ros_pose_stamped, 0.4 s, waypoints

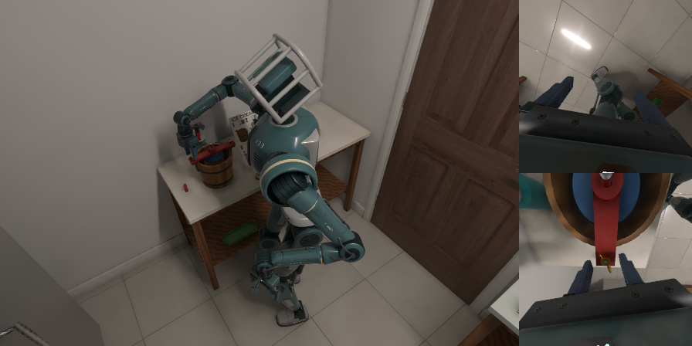R 434 -324 980, 0 0 -100, -65 76 0, 48. L 159 302 753, 3 -2 -100, 69 -72 4, 110. Base. Camera 185 912 1939, -5 -74 -68, -99 12 -6
right_pose: {position: {x: 0.4338, y: -0.3244, z: 0.9796}, orientation: {x: 0.347, y: -0.938, z: 0.001, w: 0.002}}
right_gripper: {position: 0.0478}
left_pose: {position: {x: 0.1593, y: 0.3019, z: 0.7528}, orientation: {x: 0.928, y: 0.372, z: 0.009, w: 0.017}}
left_gripper: {position: 0.1100}
base: {forward: 0.0000, left: 0.0000, turn_left: 0.000}

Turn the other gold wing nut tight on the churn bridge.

right_pose: {position: {x: 0.4606, y: -0.3237, z: 0.9823}, orientation: {x: 0.385, y: -0.923, z: 0.003, w: -0.005}}
left_pose: {position: {x: 0.1594, y: 0.3020, z: 0.7528}, orientation: {x: 0.928, y: 0.372, z: 0.009, w: 0.017}}
